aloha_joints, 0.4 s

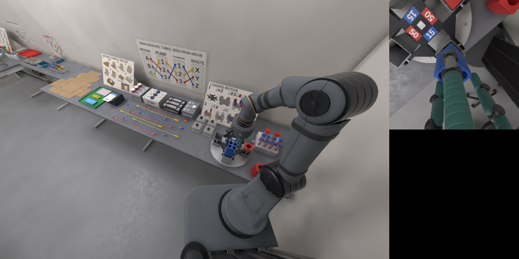R joints 58 -74 7 135 -12 45 33, 375 -69 1008, 0 0 -100, -47 -88 0, 59. Torso joints 805. Base. Camera 14 165 1632, 61 -3 -79, -5 -100 0
[1.018, -1.295, 0.116, 2.354, -0.209, 0.777, 0.568, 0.46, 0.805, 0.000, 0.000, 0.000]

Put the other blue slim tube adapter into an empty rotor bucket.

[1.091, -1.379, 0.293, 2.382, -0.145, 0.540, 0.644, 0.40, 0.806, 0.000, 0.000, 0.000]
